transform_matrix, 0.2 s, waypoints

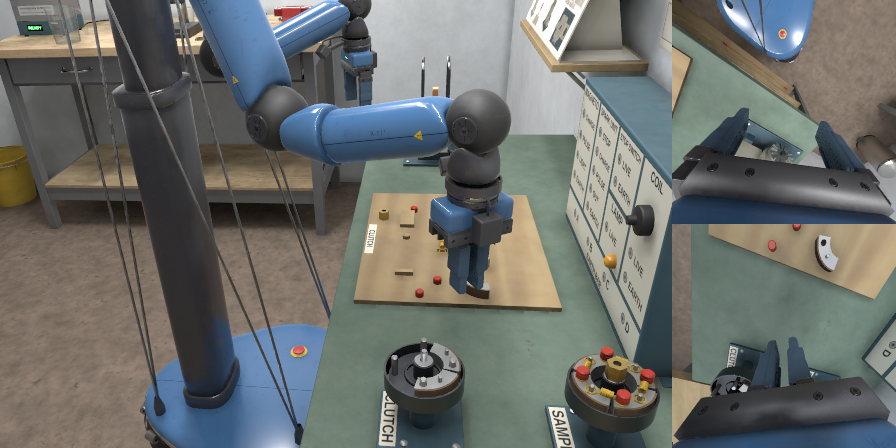R 489 -428 129, -1 0 -100, 87 50 -1, 16. L 259 284 154, 0 0 -100, -44 90 0, 94. Base. Camera 438 -1113 593, -15 86 -48, 99 15 -5
right matrix: -0.497 0.868 -0.006 0.489 0.868 0.497 -0.003 -0.428 0.000 -0.007 -1.000 0.129; gripper: 0.016
left matrix: -0.897 -0.442 0.000 0.259 -0.442 0.897 0.003 0.284 -0.001 0.003 -1.000 0.154; gripper: 0.094
base: 0.000 0.000 0.000

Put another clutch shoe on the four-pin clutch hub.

right matrix: -0.556 0.831 -0.006 0.499 0.831 0.556 0.005 -0.383 0.007 -0.002 -1.000 0.110
left matrix: -0.897 -0.442 0.000 0.259 -0.442 0.897 0.003 0.284 -0.002 0.003 -1.000 0.154
